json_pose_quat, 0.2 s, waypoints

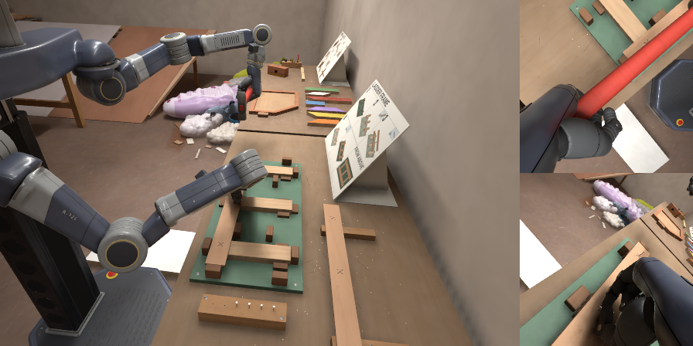R 491 76 33, -4 13 -99, -29 95 14, 0, tips 18 40 106, 19 50 107, 7 45 64, -10 42 58, -21 41 52. L 435 434 193, -75 -12 -65, -65 21 73, 0, tips 35 -65 102, 21 -42 64, 5 -40 64, -10 -37 60, -22 -34 57. Base. Camera 616 -606 573, -7 83 -55, 99 10 3
{"right": {"position": [0.491, 0.076, 0.033], "rotation": [0.011, 0.148, -0.987, -0.069], "gripper": 0.000, "thumb": [0.018, 0.040, 0.106], "index": [0.019, 0.050, 0.107], "middle": [0.007, 0.045, 0.064], "ring": [-0.010, 0.042, 0.058], "little": [-0.021, 0.041, 0.052]}, "left": {"position": [0.435, 0.434, 0.193], "rotation": [0.358, 0.587, -0.692, -0.221], "gripper": 0.000, "thumb": [0.035, -0.065, 0.102], "index": [0.021, -0.042, 0.064], "middle": [0.005, -0.040, 0.064], "ring": [-0.010, -0.037, 0.060], "little": [-0.022, -0.034, 0.057]}, "base": [0.000, 0.000, 0.000]}

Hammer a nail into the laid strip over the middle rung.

{"right": {"position": [0.490, 0.076, 0.041], "gripper": 0.001, "thumb": [0.018, 0.042, 0.105], "index": [0.020, 0.047, 0.105], "middle": [0.007, 0.044, 0.065], "little": [-0.021, 0.041, 0.053]}, "left": {"position": [0.435, 0.433, 0.194], "rotation": [0.362, 0.584, -0.695, -0.212], "thumb": [0.034, -0.067, 0.102], "index": [0.021, -0.043, 0.060], "middle": [0.005, -0.042, 0.062], "ring": [-0.011, -0.043, 0.052], "little": [-0.023, -0.041, 0.048]}}
